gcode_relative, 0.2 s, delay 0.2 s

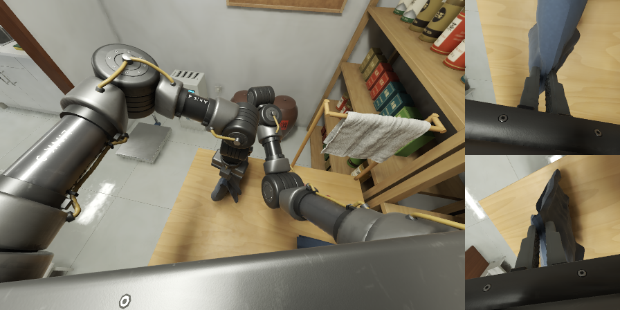R 626 -119 1065, 10 15 -98, -49 -85 -18, 10. L 430 -14 1064, 10 15 -98, -49 -85 -18, 10. Base. Head -6 54. Camera 123 -8 1625, 58 -6 -81, -10 -100 0

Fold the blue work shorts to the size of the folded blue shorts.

T1 G91 G1 X0.1 Y-5.8 Z11.5 A2.4 B-1.4 C-4.6 S5.7
T2 G91 G1 X12.1 Y9.4 Z12.2 A2.6 B-1.2 C-4.5 S5.2
